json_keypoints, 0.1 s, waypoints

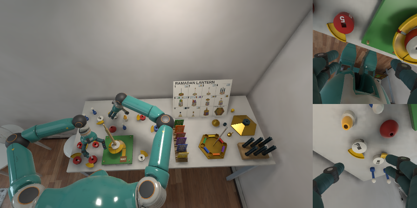R 612 0 149, 22 36 -91, -84 54 1, 71, tips 0 -45 145, 12 43 146, -12 44 147. L 341 101 136, -40 -15 -91, 35 -94 0, 90, tips 0 54 145, 12 -53 147, -12 -53 147. Base. Camera -14 -261 1112, 57 -2 -82, -6 -100 -1
{"right": {"points": [585.7, -43.2, 257.9, 650.6, -24.5, 148.8, 573.9, 24.5, 149.5], "thumb": [0.0, -44.7, 144.9], "index": [11.5, 43.2, 146.3], "middle": [-11.5, 43.6, 146.7]}, "left": {"points": [388.6, 119.0, 244.9, 360.3, 49.5, 136.3, 321.6, 152.4, 136.2], "thumb": [0.0, 54.0, 145.4], "index": [11.5, -52.8, 146.5], "middle": [-11.5, -53.2, 146.8]}, "base": [0.0, 0.0, 0.000]}

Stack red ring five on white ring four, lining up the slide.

{"right": {"points": [623.7, -7.7, 196.2, 690.3, 8.5, 87.9, 615.4, 59.5, 87.2], "thumb": [0.0, -45.0, 144.9], "index": [11.5, 43.5, 146.3]}, "left": {"points": [390.9, 116.6, 237.9, 332.5, 69.1, 129.3, 349.1, 178.5, 128.9], "thumb": [0.0, 54.8, 145.3], "index": [11.5, -53.6, 146.5], "middle": [-11.5, -53.7, 146.7]}, "base": [-0.3, 0.5, 0.000]}
